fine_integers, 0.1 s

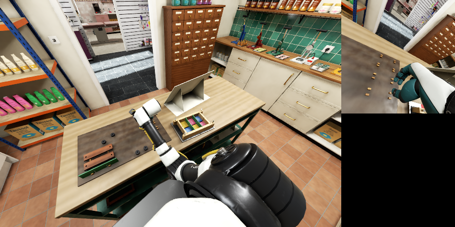R 524 -279 118, 1 2 -100, 89 -45 0, 16, tips 15 31 125, 23 63 125, 6 62 125, -10 40 66, -22 39 59. Base. Head -40 46. Camera 55 -54 693, 53 -45 -72, -64 -77 0
52365,-27888,11841,-26652,-16414,-231,1613,1529,3135,12466,2337,6274,12511,595,6222,12483,-995,4034,6599,-2169,3881,5937,0,0,0,-6984,7986

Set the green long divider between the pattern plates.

53035,-26181,11854,-27420,-15204,-35,1620,1532,3147,12413,2375,6292,12519,594,6218,12481,-1003,4030,6525,-2147,3882,5950,-2,-2,-2,-6977,7983
